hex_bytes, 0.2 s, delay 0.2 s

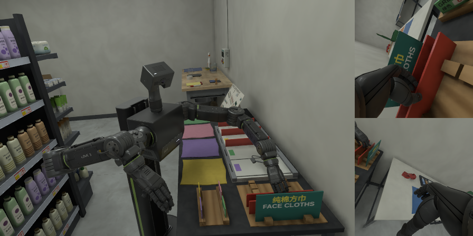R -107 465 531, 0 100 0, 86 0 -51, 81, tips 13 -10 103, 18 89 104, 3 90 105, -11 90 102, -24 88 86. L 382 706 795, 36 93 -11, 28 0 96, 15, tips 13 -26 105, 18 -53 105, 3 -53 105, -11 -53 102, -24 -55 92. Base. Camera 782, -4 37 93, 100 10 0

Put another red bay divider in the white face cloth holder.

80080080080080080000080080080080080080080080080080080080080080080081580A825800800800D17800800800800800800800800800800800800800800800800800800
